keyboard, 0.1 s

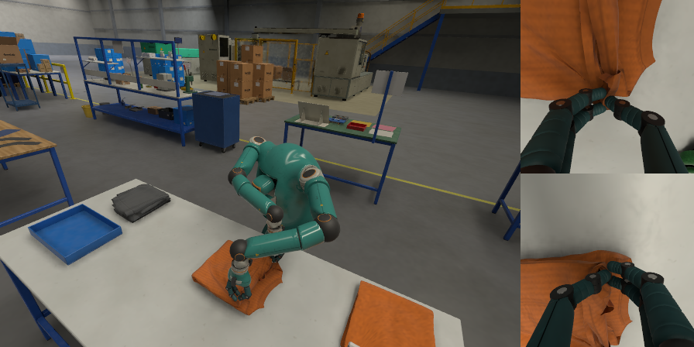R 101 840 833, 5 100 -3, 86 -5 -51, 0, tips 0 -4 141, 12 8 145, -12 7 144. L -41 844 630, -1 100 0, 86 1 -51, 0, tips 0 5 142, 12 -9 145, -12 -8 145. Base. Camera 909, 2 45 89, 100 -5 0

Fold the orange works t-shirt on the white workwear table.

-
